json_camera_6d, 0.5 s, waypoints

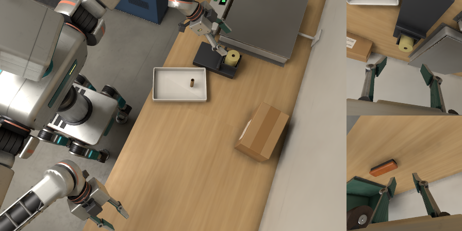R -186 343 808, 40 68 62, 75 -63 20, 49. L 209 -300 989, 70 35 63, 21 -93 29, 96. Camera 1938, 0 -30 -95
{"right": {"position": [-0.186, 0.343, 0.808], "rotation": [-0.527, -0.383, 0.759, 0.750, -0.629, 0.204], "gripper": 0.049}, "left": {"position": [0.209, -0.300, 0.989], "rotation": [-0.687, 0.074, 0.723, 0.209, -0.933, 0.294], "gripper": 0.096}}

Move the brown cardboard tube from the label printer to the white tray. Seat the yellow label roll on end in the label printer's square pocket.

{"done": true}
